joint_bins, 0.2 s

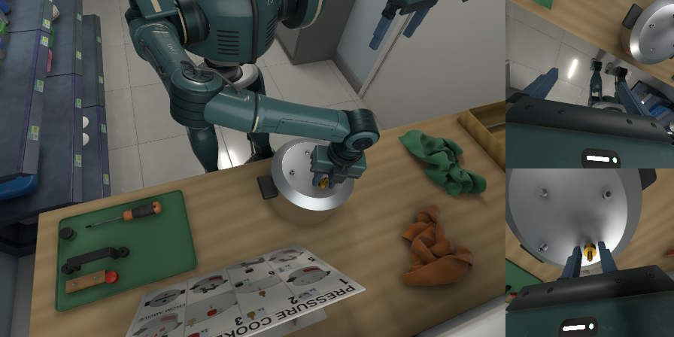R joints 100 6 -105 68 -76 82 -83, 525 1 986, 0 -1 -100, 61 79 -1, 31. L joints 151 56 -119 110 -53 102 -131, 353 267 1209, 0 0 -100, 0 -100 0, 110. Torso joints 408. Base. Camera 677 -347 1552, -41 31 -86, 51 86 7

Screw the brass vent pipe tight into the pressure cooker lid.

128 128 129 127 128 129 119 0 128 128 128 128 128 128 128 255 128 128 128 128
